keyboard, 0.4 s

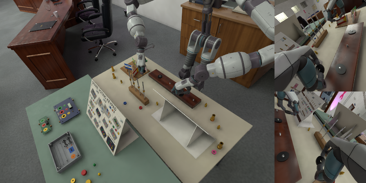R -78 911 1073, -1 100 3, -26 2 -97, 19, tips 24 30 134, 26 83 135, 9 55 79. L 198 937 792, 1 100 0, 100 -1 -1, 20, tips 25 -30 134, 25 -85 136, 9 -55 79. Base. Camera 1017, -10 73 68, 99 14 0

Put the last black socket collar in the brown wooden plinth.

R> d87 r10 s40 k1 q3 x15 L> d79 r3 s39 q6 x15 thumb -1 6 2 index -1 -5 3 middle 0 -1 -1
